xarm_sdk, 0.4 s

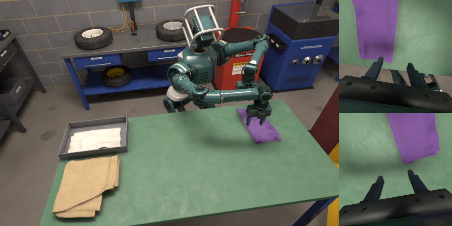R 569 -174 978, 0 1 -100, 68 74 1, 61. L 419 -41 984, 0 0 -100, -68 -74 0, 60. Base. Camera 838 -1029 1823, -54 49 -69, 70 71 -5
right.set_servo_cartesian([569.1, -173.5, 977.7, 179.6, -0.3, 137.5])
right.set_gripper_position(475)
left.set_servo_cartesian([419.1, -40.6, 984.3, -179.7, -0.1, -42.6])
left.set_gripper_position(465)
base.move(0.0, 0.0, 0.0)

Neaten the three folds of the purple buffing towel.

right.set_servo_cartesian([568.7, -173.8, 978.0, 179.5, -0.3, 137.5])
left.set_servo_cartesian([418.7, -40.8, 984.5, -179.7, -0.1, -42.6])
base.move(31.9, 49.3, 3.8)
